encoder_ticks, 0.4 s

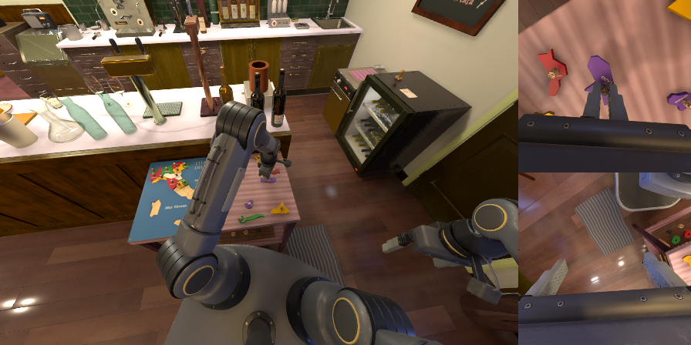R joints -5 -21 -16 127 -27 73 -2, 236 -331 287, 0 0 -100, 0 100 0, 110. L joints -26 60 -26 88 4 40 90, 522 117 53, 0 0 -100, -99 12 0, 10. Torso joints 494. Base. Camera 42 19 766, 56 16 -81, 28 -96 0
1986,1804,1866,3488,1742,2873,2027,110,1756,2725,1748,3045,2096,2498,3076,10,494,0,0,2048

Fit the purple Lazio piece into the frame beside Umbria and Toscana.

1986,1805,1866,3487,1742,2873,2027,110,1827,2606,1740,3162,2048,2463,2937,6,494,0,0,2048
